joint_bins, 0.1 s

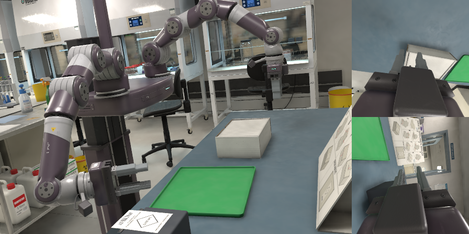R joints 76 80 25 41 -103 -99 -57, 375 -542 140, 87 49 0, 0 0 100, 34. L joints -4 52 7 68 0 53 6, 582 160 175, 0 0 -100, 3 -100 0, 34. Torso joints 817. Base. Camera 811 -1203 461, -43 87 -23, 90 41 -14

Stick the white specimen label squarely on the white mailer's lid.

128 128 128 128 128 128 128 92 128 128 128 128 128 128 128 91 128 118 112 128
